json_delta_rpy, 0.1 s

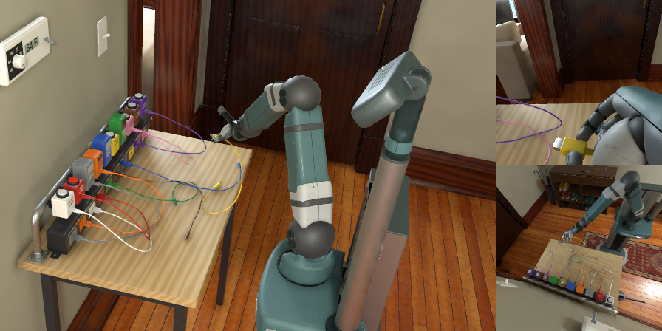R 430 -500 186, 69 -7 -72, -22 -97 -12, 5, tips 18 32 107, 18 60 108, 6 45 63. Base. Camera 61 1162 1216, 12 -83 -55, -97 -22 11

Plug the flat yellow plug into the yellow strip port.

{"arm": {"position": {"x": 10.5, "y": -10.5, "z": -6.7}, "rotation": {"roll": -0.9, "pitch": -1.0, "yaw": -0.1}, "grip": 0.00}}
